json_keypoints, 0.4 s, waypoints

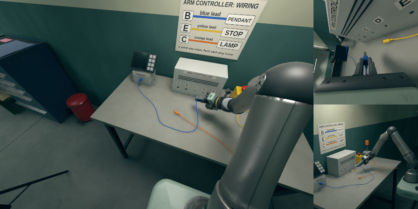R 599 105 96, 45 78 -44, 18 -57 -80, 13. Base. Camera 8 175 630, 64 22 -74, 32 -95 0
{"arm": {"points": [545.0, 11.6, 149.3, 595.7, 114.1, 109.1, 601.7, 95.5, 82.8]}, "base": [0.0, 0.0, 0.000]}

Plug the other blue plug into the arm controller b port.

{"arm": {"points": [550.3, 70.7, 110.6, 610.3, 174.3, 97.3, 611.6, 169.1, 78.0]}, "base": [0.1, 0.1, 0.000]}
